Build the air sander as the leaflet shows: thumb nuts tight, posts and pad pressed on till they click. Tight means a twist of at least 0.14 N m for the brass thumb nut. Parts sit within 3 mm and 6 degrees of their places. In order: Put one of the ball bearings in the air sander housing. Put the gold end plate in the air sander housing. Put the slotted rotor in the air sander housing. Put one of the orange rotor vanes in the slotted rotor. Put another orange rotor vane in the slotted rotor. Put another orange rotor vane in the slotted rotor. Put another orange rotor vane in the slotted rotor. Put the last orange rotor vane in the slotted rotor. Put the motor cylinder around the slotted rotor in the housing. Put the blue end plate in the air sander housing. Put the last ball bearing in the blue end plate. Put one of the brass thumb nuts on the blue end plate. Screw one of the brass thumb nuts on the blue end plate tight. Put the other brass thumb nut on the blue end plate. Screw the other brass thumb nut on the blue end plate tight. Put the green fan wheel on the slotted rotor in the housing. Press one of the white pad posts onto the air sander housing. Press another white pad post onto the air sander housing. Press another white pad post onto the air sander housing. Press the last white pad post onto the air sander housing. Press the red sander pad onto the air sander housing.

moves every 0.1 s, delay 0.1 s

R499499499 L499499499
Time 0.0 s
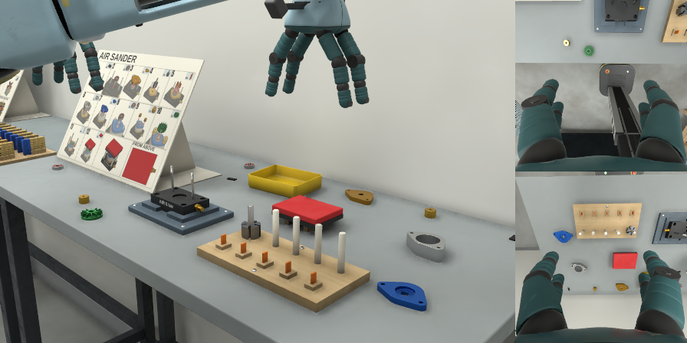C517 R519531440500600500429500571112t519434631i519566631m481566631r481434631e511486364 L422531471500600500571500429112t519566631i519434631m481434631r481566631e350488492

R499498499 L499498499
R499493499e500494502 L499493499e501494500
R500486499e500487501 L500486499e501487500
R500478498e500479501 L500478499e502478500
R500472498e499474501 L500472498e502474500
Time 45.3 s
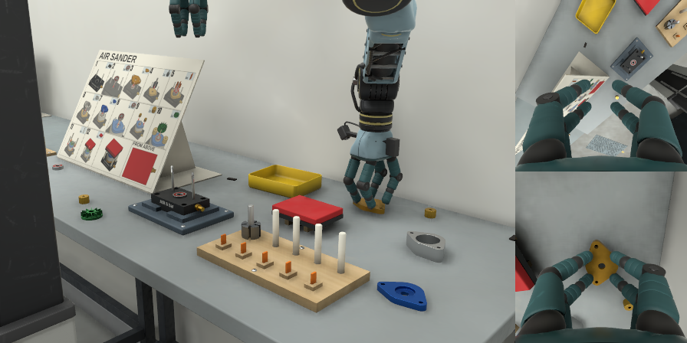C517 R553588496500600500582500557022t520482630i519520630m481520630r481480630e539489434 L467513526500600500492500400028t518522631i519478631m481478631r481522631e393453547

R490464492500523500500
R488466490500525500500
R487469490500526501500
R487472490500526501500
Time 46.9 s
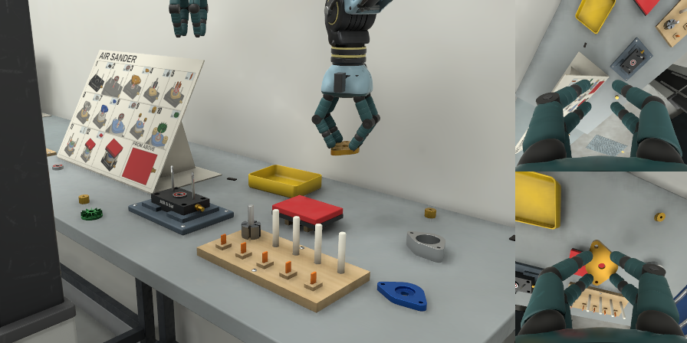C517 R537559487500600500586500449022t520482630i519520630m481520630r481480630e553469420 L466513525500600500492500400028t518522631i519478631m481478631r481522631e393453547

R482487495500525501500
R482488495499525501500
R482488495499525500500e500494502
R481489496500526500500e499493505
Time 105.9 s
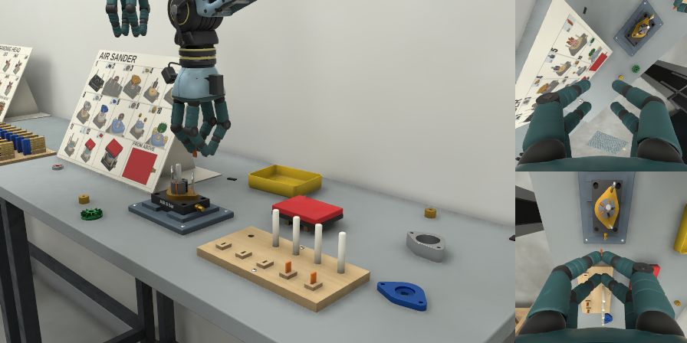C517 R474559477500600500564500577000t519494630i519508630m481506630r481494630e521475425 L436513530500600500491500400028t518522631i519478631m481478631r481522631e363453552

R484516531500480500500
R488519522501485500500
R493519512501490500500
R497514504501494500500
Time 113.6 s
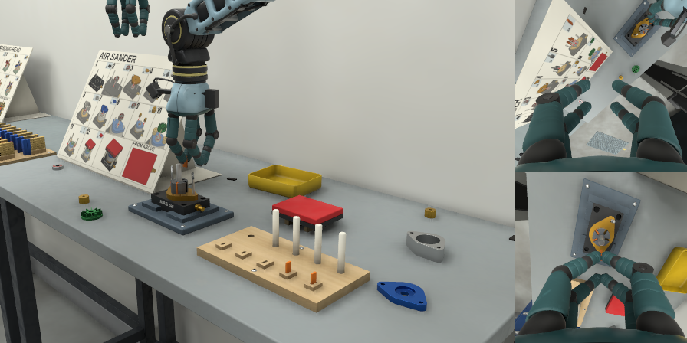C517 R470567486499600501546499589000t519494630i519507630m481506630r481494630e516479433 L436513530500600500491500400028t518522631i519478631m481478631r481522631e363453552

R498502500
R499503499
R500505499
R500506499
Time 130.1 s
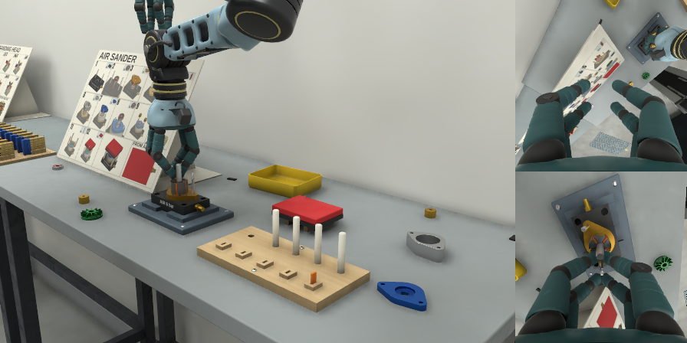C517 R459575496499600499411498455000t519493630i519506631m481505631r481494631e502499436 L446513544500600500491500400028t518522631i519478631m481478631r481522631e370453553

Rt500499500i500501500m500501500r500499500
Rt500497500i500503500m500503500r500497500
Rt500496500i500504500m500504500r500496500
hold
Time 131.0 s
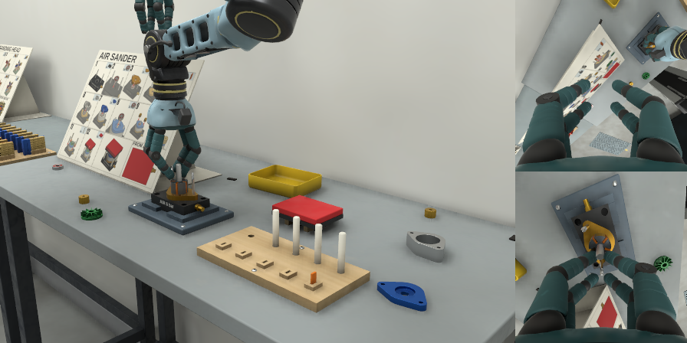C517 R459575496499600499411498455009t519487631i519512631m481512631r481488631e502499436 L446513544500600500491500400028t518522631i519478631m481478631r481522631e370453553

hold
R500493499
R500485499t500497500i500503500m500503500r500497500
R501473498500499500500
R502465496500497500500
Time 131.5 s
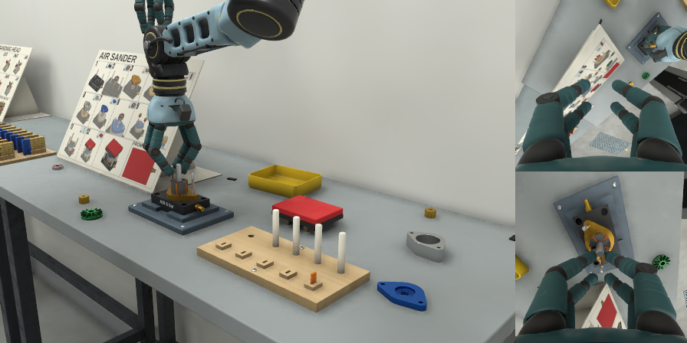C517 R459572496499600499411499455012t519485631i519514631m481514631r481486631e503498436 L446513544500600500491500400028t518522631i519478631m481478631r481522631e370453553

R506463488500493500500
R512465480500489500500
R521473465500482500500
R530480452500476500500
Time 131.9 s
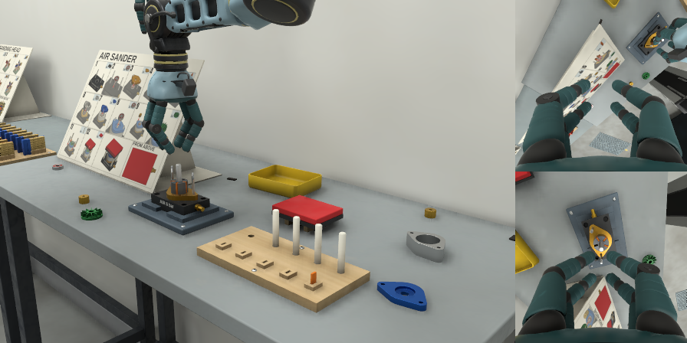C517 R462560491499600500416499446014t519485631i519515631m481515631r481485631e510493432 L446513545500600500491500400028t518522631i519478631m481478631r481522631e370453553

R537490440500469500500
R542496432499463499500
R544501429499458499500e527472430
R544503428499455499500e520470425
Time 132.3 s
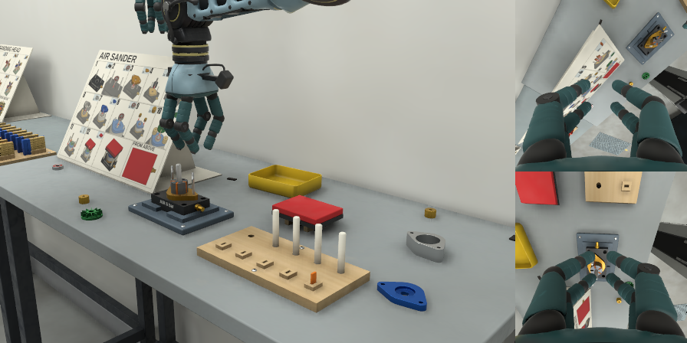C517 R475558471500600500442500418014t519485631i519515631m481515631r481485631e521486412 L447513544500600500491500400028t518522631i519478631m481478631r481522631e370453553

R544505428499453500500e512468421
R544505427499451500500
R544505428499451500500
R544505428499452500500
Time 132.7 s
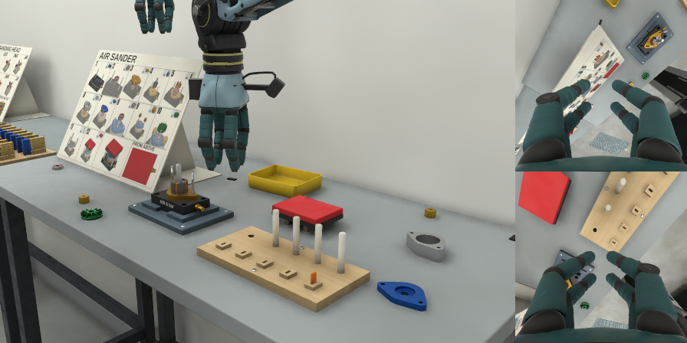C517 R490559448500600500493500400015t519484631i519515631m481515631r481485631e523476385 L447513544500600500491500400028t518522631i519478631m481478631r481522631e370453553

R543506429500453500500
R543508430500455500500
R540513432500459499500
R537520437500464499500
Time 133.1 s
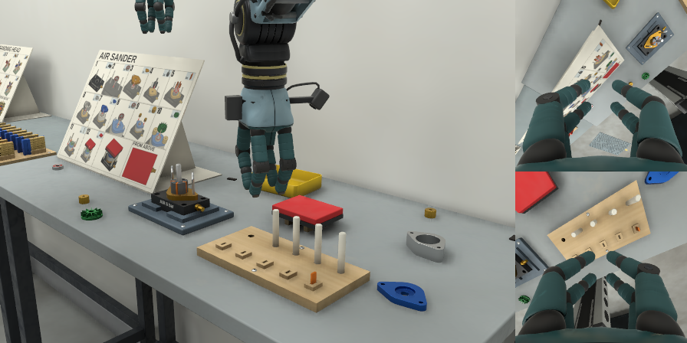C517 R505562426500600501542501409015t519484631i519515631m481515631r481485631e513467360 L447512544500600500491500400028t518522631i519478631m481478631r481522631e370453553

R531529449500470499500
R523535462499476499500
R515537477499483499500
R507534488499489500500
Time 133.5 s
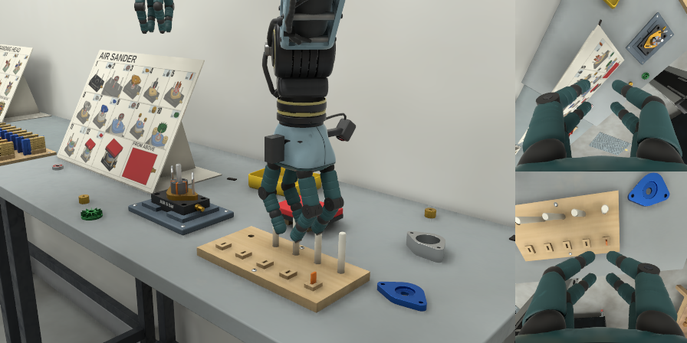C517 R514573412500600501567501426015t519484631i519515631m481515631r481485631e509466355 L447512544500600500491500400028t518522631i519478631m481478631r481522631e370453553

R502526495500494500500
R500517498
R499509499
hold
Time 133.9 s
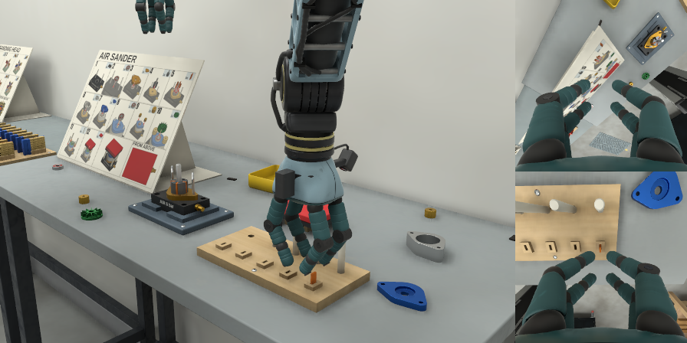C517 R515580410500600500571501429015t519484631i519515631m481515631r481485631e511468358 L447513544500600500491500400028t518522631i519478631m481478631r481522631e370453553

hold
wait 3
R498499500
R498499501
hold
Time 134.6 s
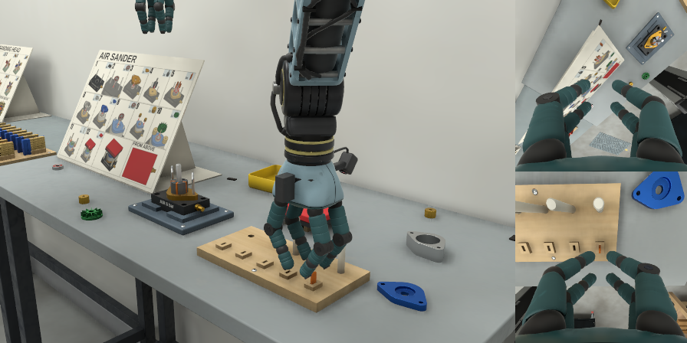C517 R514580411500600501571501429015t519484631i519515631m481515631r481485631e511469359 L447512544500600500491500400028t518522631i519478631m481478631r481522631e370453553

hold
hold
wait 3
R499507500500497499500
R499514500499494499500
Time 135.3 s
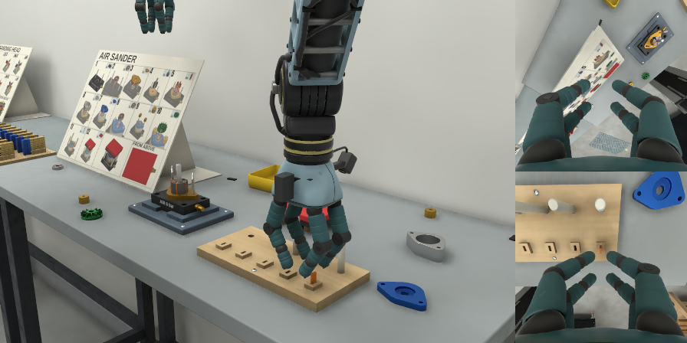C517 R514580411500600501571501429015t519484631i519515631m481515631r481485631e511469359 L447512544500600500491500400028t518522631i519478631m481478631r481522631e370453553

R499518500
R499516500
R499510500500499500500
hold
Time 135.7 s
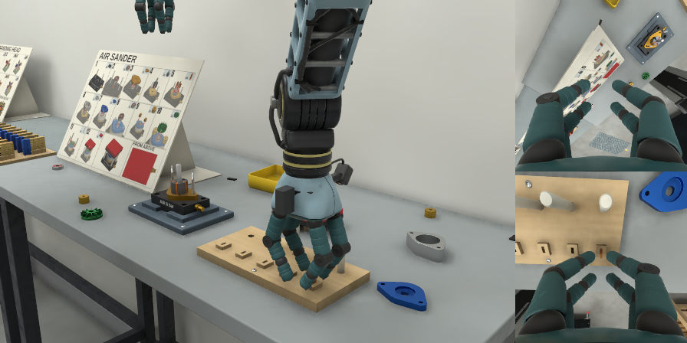C517 R514586411500600500574500433015t519484631i519515631m481515631r481485631e514472363 L447512544500600500491500400028t518522631i519478631m481478631r481522631e370453553

hold
Rt500504500i500494500m500495500r500505500
hold
Rt500504500m500495500r500505500
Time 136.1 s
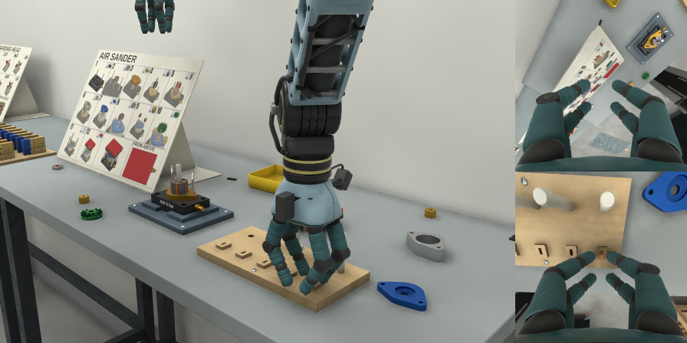C517 R514586411500600500574500433011t519486631i519513631m481513631r481487631e514472363 L447512544500600500491500400028t518522631i519478631m481478631r481522631e370453553

Rt500504500i500494500m500494500r500505500
Rt500504500i500494500m500494500r500505500
Rt500504500m500494500r500505500
Rt500501500i500498499m500498499r500502499
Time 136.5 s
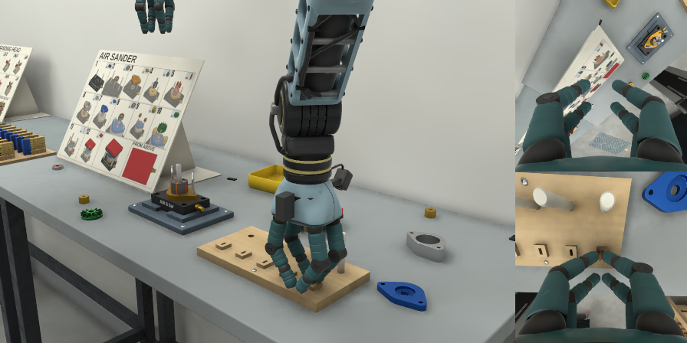C517 R514586411500600500574500433001t519490631i519507632m481507631r481492631e514472363 L447512544500600500491500400028t518522631i519478631m481478631r481522631e370453553

Rt500504498i500492496m500493496r500507496
Rt500508496i500486492m500488493r500513493
Rt500510495i500483491m500485492r500515492
hold
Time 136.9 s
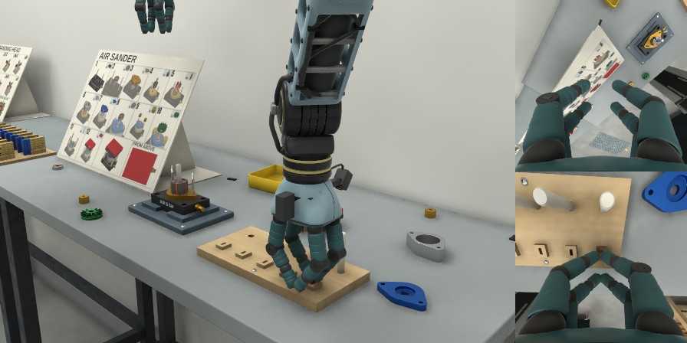C517 R514586411500600500574500433000t519492630i519506631m481505630r481494630e514472363 L447512544500600500491500400028t518522631i519478631m481478631r481522631e370453553

Rr500515493
hold
R499495500
R499488500
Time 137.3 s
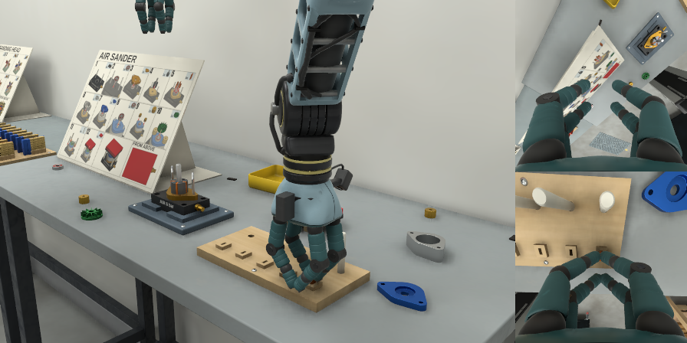C517 R514586411500600500574500433000t519492630i519506631m481505630r481494630e514472363 L447512544500600500491500400028t518522631i519478631m481478631r481522631e370453553

R498476501
R497463502
R493453508
R487446517500501500500
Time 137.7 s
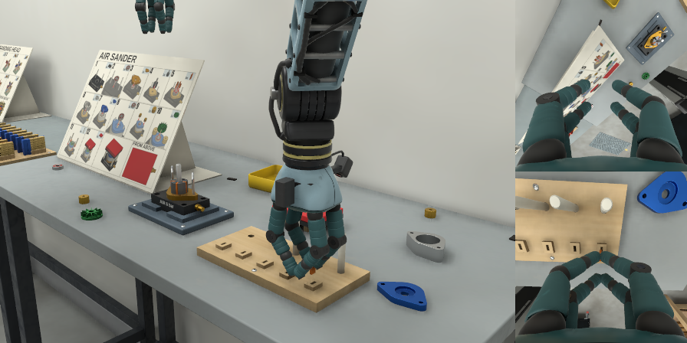C517 R514578411500600500574500433000t519492630i519506631m481505630r481494630e510467357 L447512544500600500491500400028t518522631i519478631m481478631r481522631e370453553

R479447529
R471455541
R465467550500501500500
R461480557e533513548
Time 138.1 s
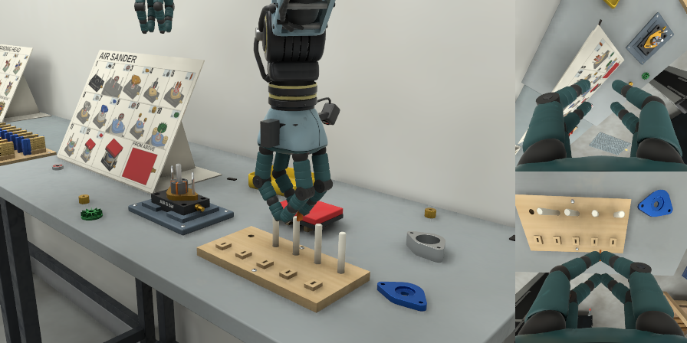C517 R508562421501600500574500433000t519492630i519506631m481505630r481494630e511466358 L447512544500600500491500400028t518522631i519478631m481478631r481522631e371453553

R459488560500501500500e536517562
R458492560500501500500e534517572
R457494560e528517576
R456495560501502501500
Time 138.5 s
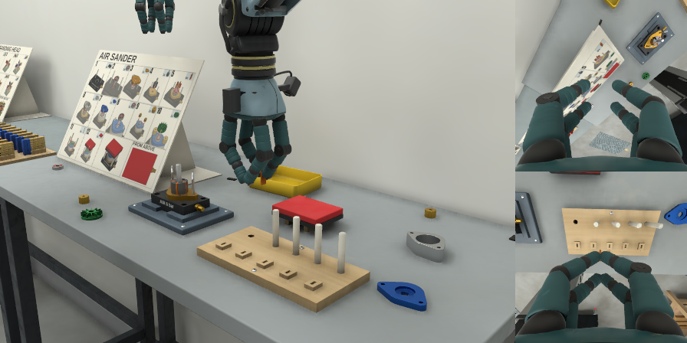C517 R495558440501600500573499432000t519492630i519506631m481505630r481494630e522472379 L447513544500600500491500400028t518522631i519478631m481478631r481522631e371453553

R457495560
R457495560
R457495561501501500500
R457496560
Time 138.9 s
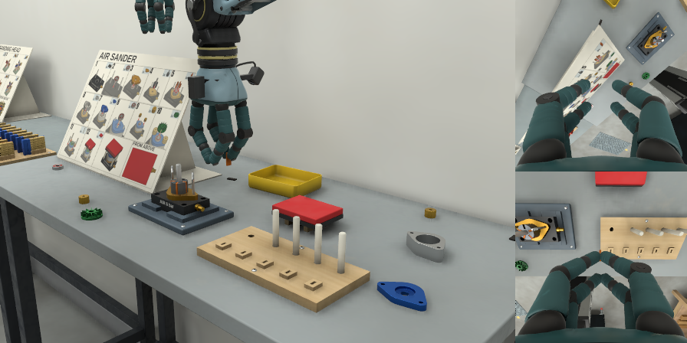C517 R481557460500600499572499431000t519492630i519506631m481505630r481494630e524478405 L447512544500600500491500400028t518522631i519478631m481478631r481522631e370453553

R458500559501501500500
R459505557501501501500
R464514550501501501500
R472523539e474515543
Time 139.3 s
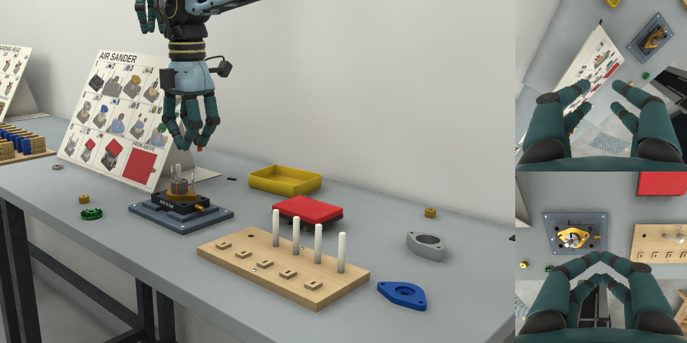C517 R468557480500600499571499430000t519492630i519506631m481505630r481494630e517484428 L447513544500600500491500400028t518522631i519478631m481478631r481522631e370453553

R481531525
R491534513
R497531504
R501524500
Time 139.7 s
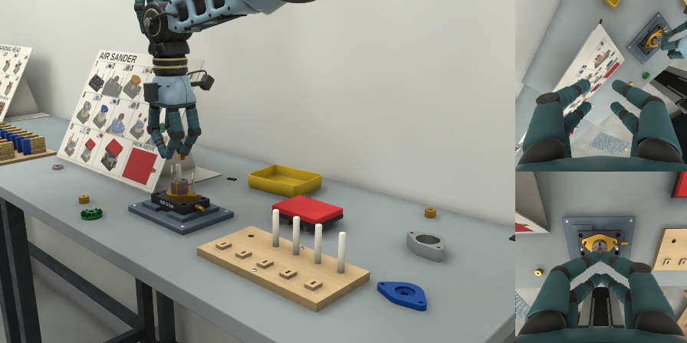C517 R461567489500600499571499429000t519492630i519506631m481505630r481494630e510489435 L446513545500600500491500400028t518522631i519478631m481478631r481522631e370454553

R501516498
hold
hold
hold
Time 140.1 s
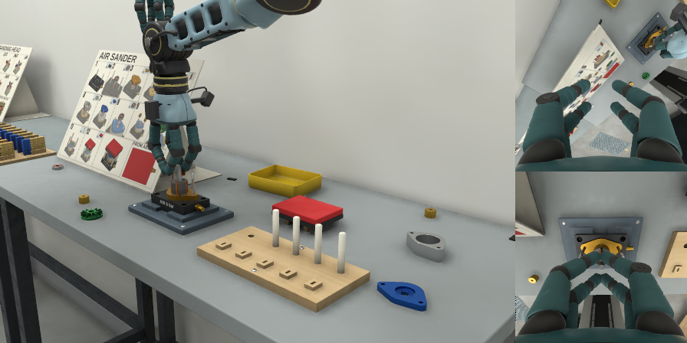C517 R461572489500600500571500429000t519492630i519506631m481505630r481494630e509491435 L447513544500600500491500400028t518522631i519478631m481478631r481522631e370454553

hold
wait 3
R501500498
hold
hold
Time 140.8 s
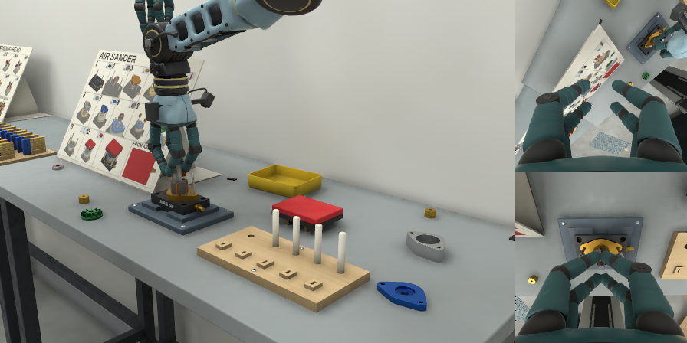C517 R462572489500600500571500429000t519492630i519506631m481505630r481494630e510491435 L446513544500600500491500400028t518522631i519478631m481478631r481522631e370454553

R500499498
hold
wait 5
R500500498501503501500
R501501498504509503500
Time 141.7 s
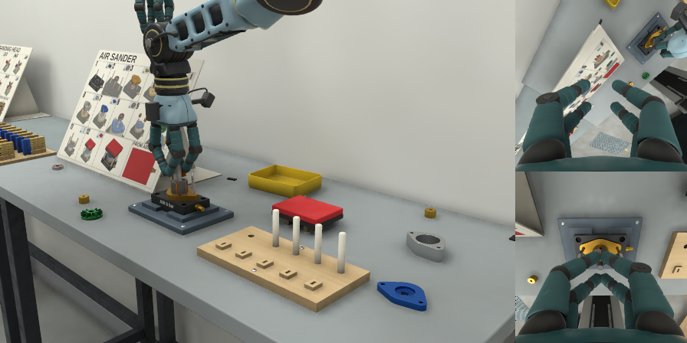C517 R462572488500600500571500429000t519492630i519506631m481505630r481494630e510491435 L446513544500600500491500400028t518522631i519478631m481478631r481522631e370454553

R501502498505511503500
hold
R500503498
R500505499
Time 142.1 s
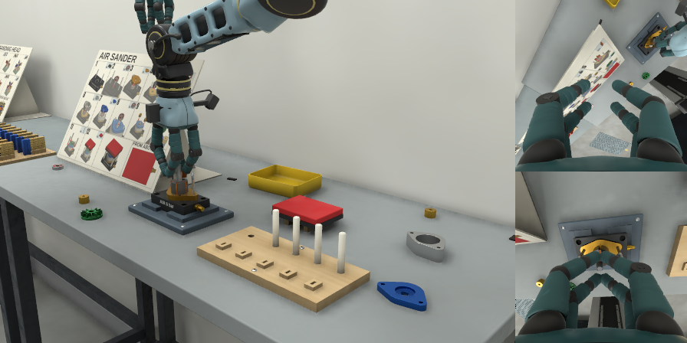C517 R462573488497600505563505423000t519492630i519506631m481505630r481494630e511492432 L447512544500600500491500400028t518522631i519478631m481478631r481522631e370454553

R500506499
R500506499
R500499499
R501498499
